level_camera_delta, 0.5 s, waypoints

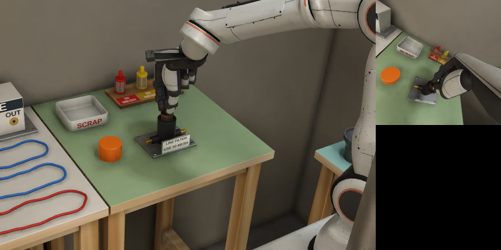R 11 762 1274, 1 100 -1, -33 1 94, 0, tips 21 55 176, 34 77 178, 9 74 177, -14 57 86, -30 58 78. Camera 873, 4 54 84, 100 -8 0

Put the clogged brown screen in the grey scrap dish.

R465442513500500500500t501508498i498495499m500497499r499502494l499502494
